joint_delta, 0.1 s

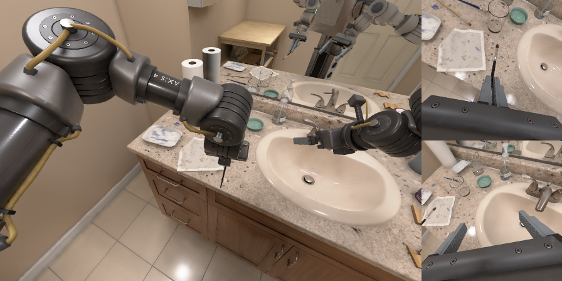R joints 72 67 -54 137 -83 -28 -36, 512 -359 1076, 70 10 -71, 14 -99 0, 110. L joints 109 -11 -107 103 -70 -19 7, 509 -92 1026, 52 -16 -84, -30 -96 0, 5. Torso joints 764. Base. Head -5 44. Camera 133 -7 1463, 71 -6 -70, -8 -100 0

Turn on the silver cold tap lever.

R499501500500501500499500 L500499500500500500500495 B524499428
